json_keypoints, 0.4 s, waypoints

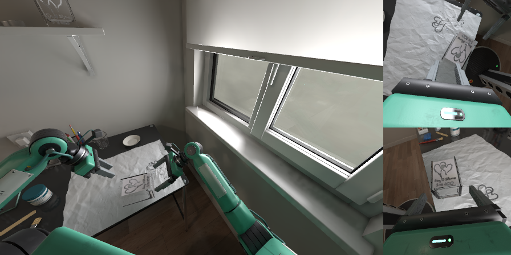R 418 258 85, -44 71 -56, 85 52 0, 110. L 351 416 165, 30 -28 -91, -62 -79 4, 40. Camera 138 25 605, 78 20 -60, 25 -97 0
{"right": {"points": [470.6, 173.4, 152.0, 362.9, 224.2, 85.4, 473.6, 292.4, 85.2]}, "left": {"points": [315.5, 448.9, 274.7, 332.5, 391.8, 166.2, 369.6, 439.3, 163.8]}}

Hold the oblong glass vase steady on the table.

{"right": {"points": [433.7, 225.6, 102.0, 326.0, 276.5, 35.5, 436.7, 344.6, 35.3]}, "left": {"points": [334.5, 419.4, 211.5, 350.7, 362.0, 103.1, 388.3, 409.1, 100.6]}}
